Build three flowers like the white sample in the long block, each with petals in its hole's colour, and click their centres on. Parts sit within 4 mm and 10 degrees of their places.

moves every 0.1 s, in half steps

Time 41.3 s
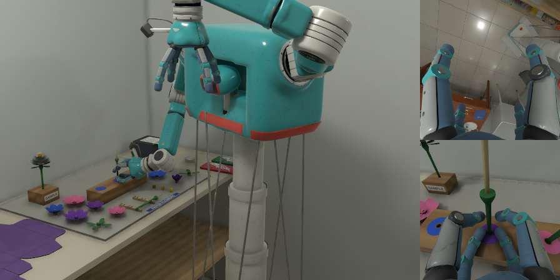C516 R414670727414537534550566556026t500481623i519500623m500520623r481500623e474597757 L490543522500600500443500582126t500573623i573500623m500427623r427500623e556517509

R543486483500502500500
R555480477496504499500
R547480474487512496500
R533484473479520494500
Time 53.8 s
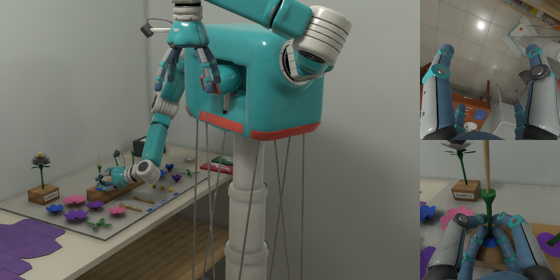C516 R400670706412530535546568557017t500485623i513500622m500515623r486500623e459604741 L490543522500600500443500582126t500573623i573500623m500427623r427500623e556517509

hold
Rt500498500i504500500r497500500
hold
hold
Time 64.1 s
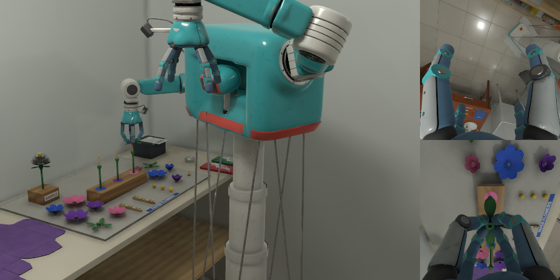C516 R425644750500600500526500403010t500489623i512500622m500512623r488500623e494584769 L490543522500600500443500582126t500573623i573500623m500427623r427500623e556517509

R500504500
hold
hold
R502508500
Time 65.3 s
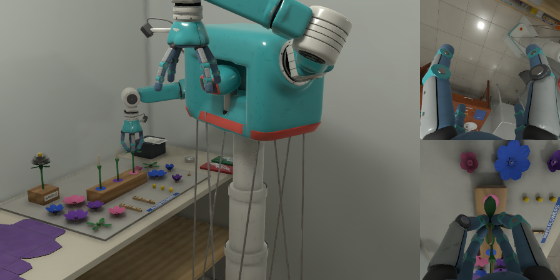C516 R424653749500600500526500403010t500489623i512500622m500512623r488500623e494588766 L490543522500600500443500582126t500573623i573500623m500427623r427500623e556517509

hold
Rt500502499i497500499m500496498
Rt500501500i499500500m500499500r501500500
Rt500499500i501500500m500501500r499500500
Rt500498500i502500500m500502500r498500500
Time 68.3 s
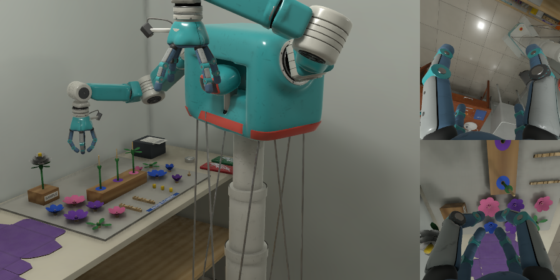C516 R386640702501600500519500402026t500480623i520500623m500519623r480500623e444591745 L490543522500600500443500582126t500573623i573500623m500427623r427500623e556517509

R468590462500504502500e486538439
R476596472
R481592479500502502500
R485584481
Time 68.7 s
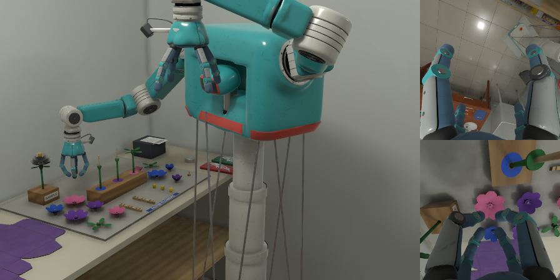C516 R379661694500600500517500401026t500480623i520500623m500519623r480500623e441598732 L490543522500600500443500582126t500573623i573500623m500427623r427500623e556517509

R490560486500502500500
R493536493
R498514498
R502502500
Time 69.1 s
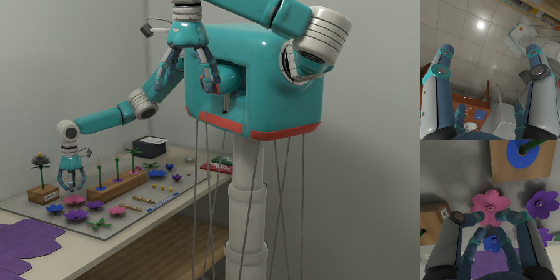C516 R377671692501600500516500401026t500480623i520500623m500519623r480500623e439600726 L490543522500600500443500582126t500573623i573500623m500427623r427500623e556517509

hold
hold
Rt500496500i504500500m500505500r496500500
Rt500487500i513500500m500513500r487500500
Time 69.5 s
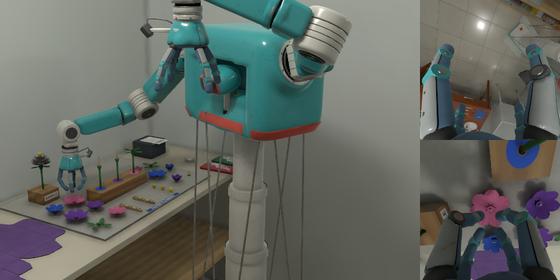C516 R378671692500600500516500401030t500478623i521500623m500521623r479500623e440600726 L490543522500600500443500582126t500573623i573500623m500427623r427500623e556517509

Rt500480500i521500500m500521500r479500500
Rt500475500i526500500m500526500r474500500
Rt500476500i525500500m500525500r475500500
hold
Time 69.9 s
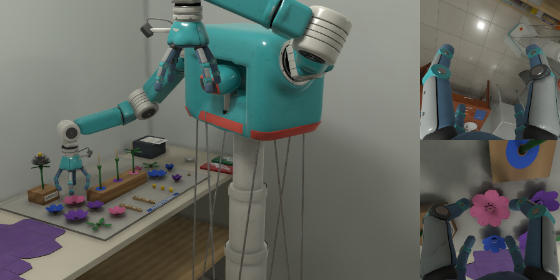C516 R378671692500600500516500401086t500450624i549500623m500549624r451500624e440600726 L490543522500600500443500582126t500573623i573500623m500427623r427500623e556517509

hold
hold
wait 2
R500498500
R502506500
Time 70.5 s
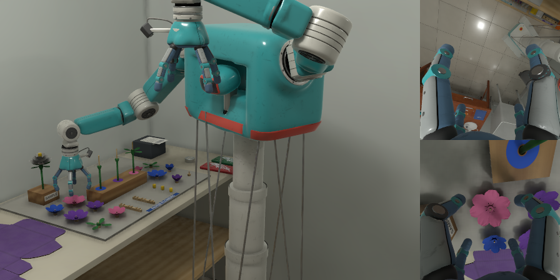C516 R378671692500600500516500401096t500445623i554500623m500554623r446500623e439600726 L490543522500600500443500582126t500573623i573500623m500427623r427500623e556517509

R502518500
R504532501
R504542501
R504544503
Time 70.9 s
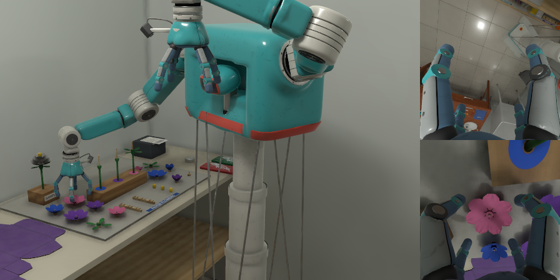C516 R378678692501600500516500401096t500445623i554500623m500554623r446500623e440601723 L490543522500600500443500582126t500573623i573500623m500427623r427500623e556517509

R502538502
R502528500
R502516500
R502508500
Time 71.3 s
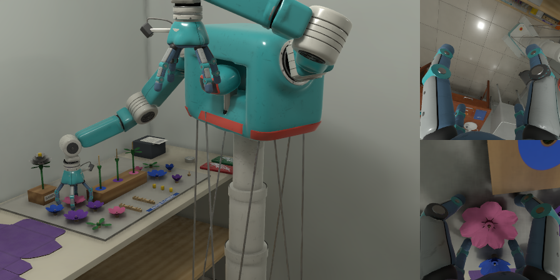C516 R378685692500600500516500401096t500445623i554500623m500554623r446500623e439602720 L490543522500600500443500582126t500573623i573500623m500427623r427500623e556517509

hold
hold
hold
Rt500510500i491500500m500492500r508500500
Rt500513500i487500500m500489500r512500500
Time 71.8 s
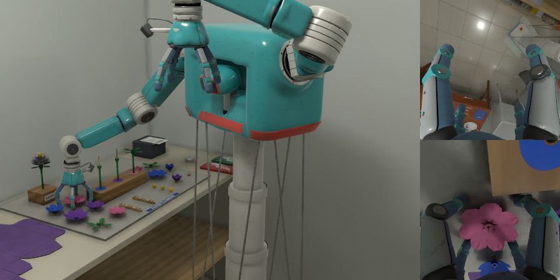C516 R378685692500600500516500401088t500450624i551500623m500551623r449500623e439602719 L490543522500600500443500582126t500573623i573500623m500427623r427500623e556517509

Ri488500500m500488500r512500500
Rt500506500i495500500m500490500r506500500
Ri495500500m500495500r505500500
Rt500492500i498500500m500499500r502500500
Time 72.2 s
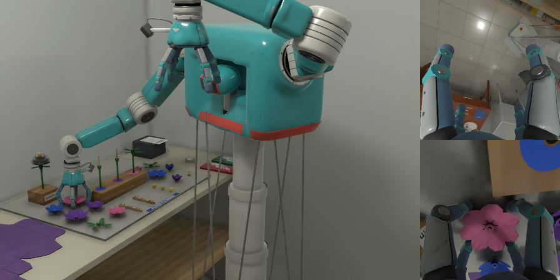C516 R378685692500600500516500401070t500457624i542500623m500541623r458500623e439602719 L490543522500600500443500582126t500573623i573500623m500427623r427500623e556517509

Rt500495499i494500499m500496499r505500499
Rt500501499i492500499m500492499r508500499
hold
Rt500503500i501500500m500501500r499500500
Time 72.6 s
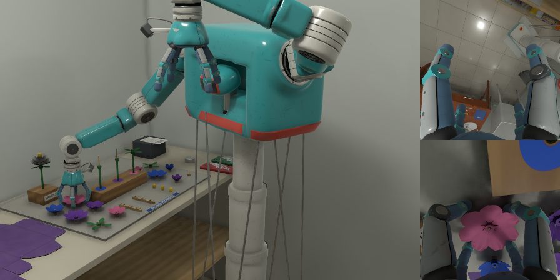C516 R378685692500600500516500401065t500456623i535500622m500535623r465500622e439602719 L490543522500600500443500582126t500573623i573500623m500427623r427500623e556517509

Rt500505501i504500501r497500501
Rt500501501i502500501m500502501r498500501
R500490500t500503500i496500500m500496500r504500500
R500478500i493500499m500492499r507500499
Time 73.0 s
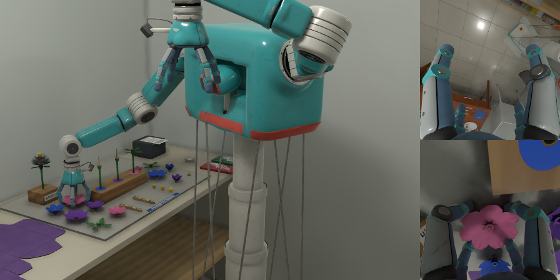C516 R378684692500600500516500401065t500458623i536500623m500536623r464500623e439602720 L490543522500600500443500582126t500573623i573500623m500427623r427500623e556517509

R500464500t500503499i493500499r507500499
R502452502t500503499
R503432507t500502500i502500500m500503500r498500500
R508412512i499500500m500498500r502500500
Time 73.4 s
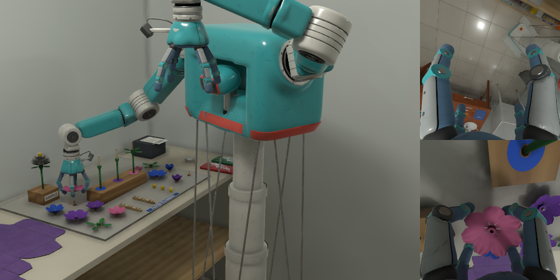C516 R378672693500600500516500401058t500461623i532500622m500532622r468500622e440601726 L490543522500600500443500582126t500573623i573500623m500427623r427500623e556517509

R514398515500498500500r501500500
R517392517500496500500i504500501m500504501r496500501
R517390519498496500500i499500501m500499501r501500501
R517392519498496500500r501500500e503474541
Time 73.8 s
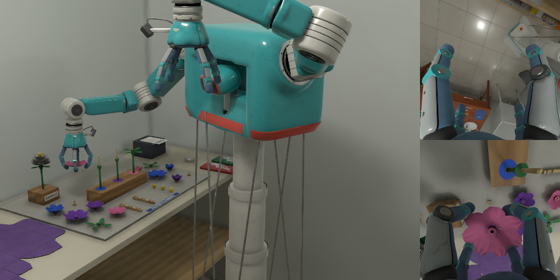C516 R382649697500600500519500402058t500461623i533500623m500533623r468500623e442595738 L490543522500600500443500582126t500573623i573500623m500427623r427500623e556517509

R526400527500496500500i504500500m500504500r496500500e511476542
R539416543500496500500i499500500m500497500r501500500
R552442562500496500500
R564472574500496500500i504500500m500504500r496500500
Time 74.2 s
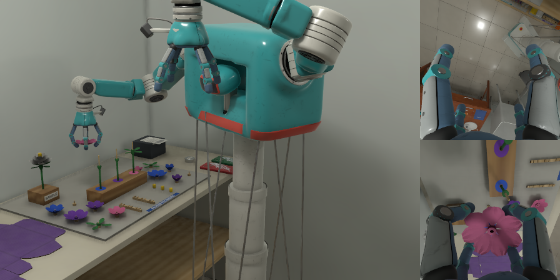C516 R391633708499600500521500402057t500461623i532500623m500532623r468500623e447589750 L490543522500600500443500582126t500573623i573500623m500427623r427500623e556517509

R571492581500496498500i498500500m500498500r502500500
R571498583500496498500
R571498583500496500500i503500500m500504500r497500500e590482554
R571498583500496500500i498500500m500498500r502500500
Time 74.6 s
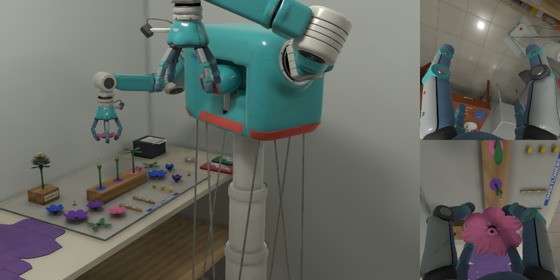C516 R407633726500600500524500403059t500461623i533500623m500534623r467500623e466585764 L490543522500600500443500582126t500573623i573500623m500427623r427500623e556517509

R569498581
R566498576502496500500i504500500m500503500r496500500
R552498562i499500500m500497500r502500500
R536498541
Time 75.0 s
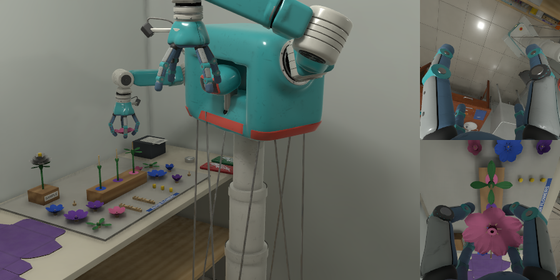C516 R420633741500600500526500403058t500461623i533500623m500533624r467500623e484579772 L490543522500600500443500582126t500573623i573500623m500427623r427500623e556517509

R519498521i504500500m500504500r496500500
Ri498500500m500498500r501500500
R502500502500500498500m500497499
Ri503500500m500504500r496500500
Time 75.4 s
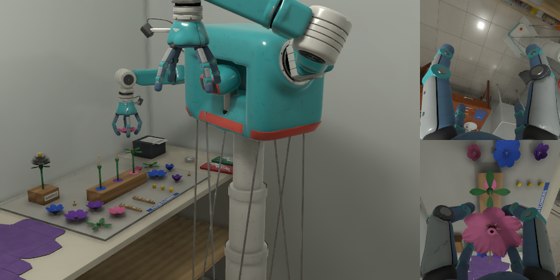C516 R421633743500600500526500403057t500461623i532500623m500532623r468500623e487577773 L490543522500600500443500582126t500573623i573500623m500427623r427500623e556517509

R500498500i498500500m500497500r502500500
R501500504m500497500
R506508511502500502500i504500500m500504500r497500500
R510520522504500503500i498500500m500498500r502500500
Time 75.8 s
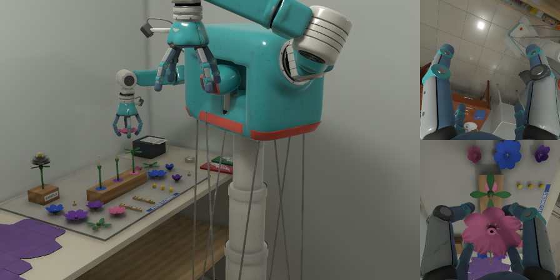C516 R422635745500600501526501403059t500461623i533500623m500534624r467500623e488577773 L490543522500600500443500582126t500573623i573500623m500427623r427500623e556517509

R515530533503498505500
R516534537503500505500i504500500m500504500r496500500
R514532527i499500500m500497500r502500500
R508528515502500500500m500497499e514514492
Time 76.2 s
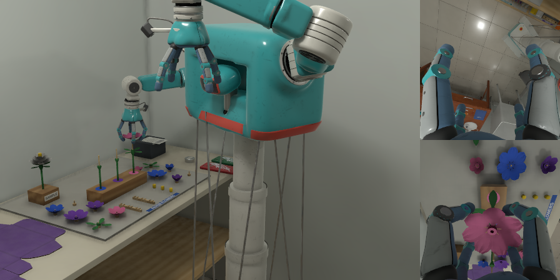C516 R425642751497600502526503403059t500461623i533500623m500533624r467500623e494578772 L490543522500600500443500582126t500573623i573500623m500427623r427500623e556517509

R503522507i504500500m500504500r496500500
R500516502i498500500m500498500r502500500
R500512500m500497500
R500508500i503500500m500504500r496500500
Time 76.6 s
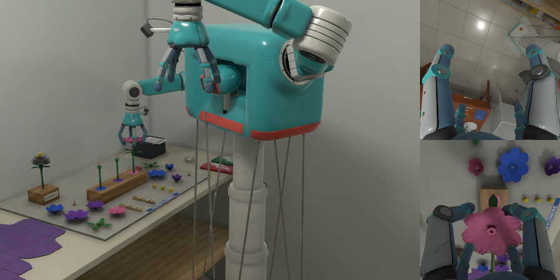C516 R425646751497600503526503404057t500461623i532500623m500532624r468500623e494580771 L490543522500600500443500582126t500573623i573500623m500427623r427500623e556517509

Ri498500500m500497500r502500500
hold
Ri504500500m500504500r496500500
R502498500i498500500m500498500r502500500
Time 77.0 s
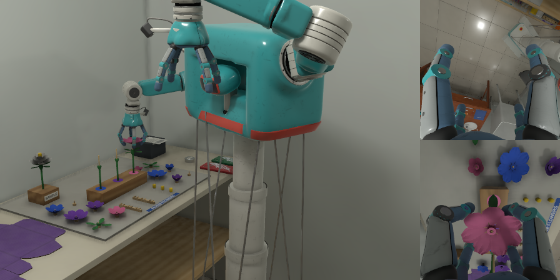C516 R425647751497600503526503404059t500461623i533500623m500534624r466500623e494581771 L490543522500600500443500582126t500573623i573500623m500427623r427500623e556517509

Rm500497499
R502506500i504500500m500503499r496500500
R502512500i498500500m500497500r502500500
R502514500m500497500
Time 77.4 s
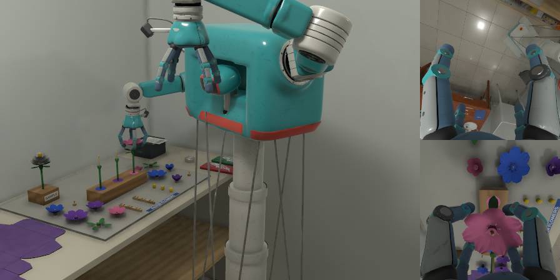C516 R425649751497600503526503404058t500461623i533500623m500533623r467500624e495581771 L490543522500600500443500582126t500573623i573500623m500427623r427500623e556517509

R502514500i504500500m500504500r496500500
R500508500i498500500m500498500r502500500
hold
Ri504500500m500504500r496500500
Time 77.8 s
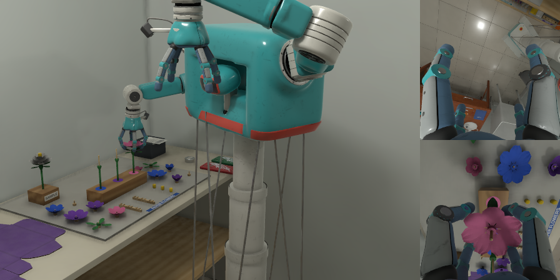C516 R425650751497600503526503404057t500461623i531500623m500532623r468500624e495582770 L490543522500600500443500582126t500573623i573500623m500427623r427500623e556517509

Ri499500500m500497500r502500500
Rm500498500
Ri501500500m500501500r499500500
Rt500499500i503500500m500504500r496500500
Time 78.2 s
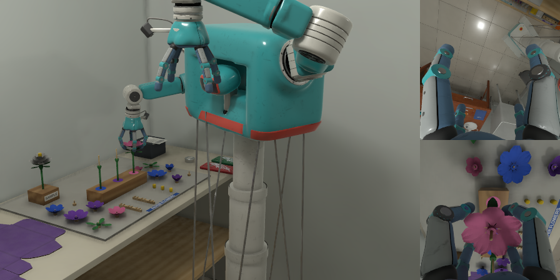C516 R425650751497600503526503404059t500461623i533500623m500533624r467500624e495582770 L490543522500600500443500582126t500573623i573500623m500427623r427500623e556517509

Rt500497500i505500500m500506500r494500500
Rt500495500i506500500m500507500r493500500
Rt500488500i513500500m500513500r487500500
Rt500483500i518500500m500518500r482500500
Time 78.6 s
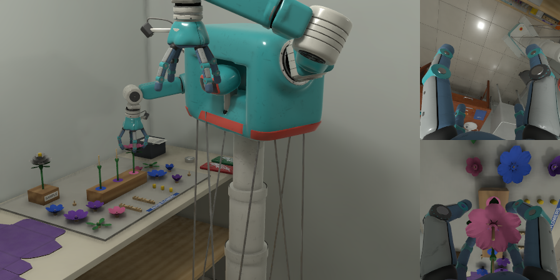C516 R425650751497600503526503404077t500453623i542500624m500543624r457500624e495582770 L490543522500600500443500582126t500573623i573500623m500427623r427500623e556517509

Rt500488500
Rt500496500r491500499
Rm500503499
hold
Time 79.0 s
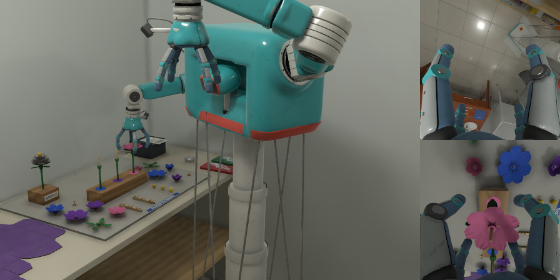C516 R425650751497600503526503404096t500445623i554500623m500554623r445500623e495582770 L490543522500600500443500582126t500573623i573500623m500427623r427500623e556517509

R501488494
R502476488
R502458490
R501440494
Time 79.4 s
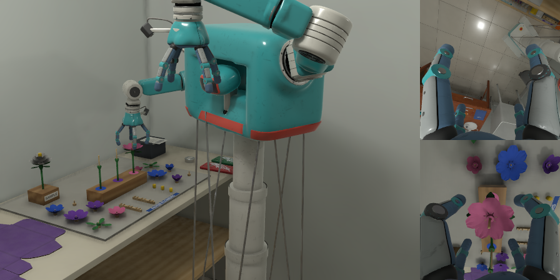C516 R425644749497600503526504404096t500445623i554500623m500554623r445500623e494580771 L490543522500600500443500582126t500573623i573500623m500427623r427500623e556517509

R500428490
R498430477500498500500
R492456442498494500500e470504499
R485486408498492500500e450528485
